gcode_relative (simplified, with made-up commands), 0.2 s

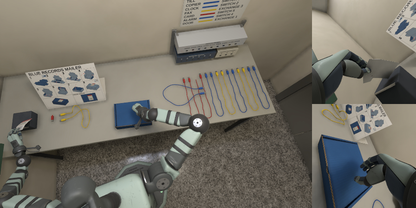R 469 -213 988, 4 1 -100, 94 34 4, 28, tips 13 19 105, 18 59 105, 3 60 105, -11 60 102. L 614 500 1006, 86 12 -50, -50 -7 -86, 0, tips 13 -33 104, 17 -42 105, 4 -42 105, -11 -39 102. Base. Camera 94 -202 2084, 33 -12 -94, -35 -94 0

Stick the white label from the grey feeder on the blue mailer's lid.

T1 G91 G1 X0.0 Y0.0 Z0.0 A0.0 B0.0 C0.0 S27.9
T2 G91 G1 X-13.6 Y-38.9 Z14.1
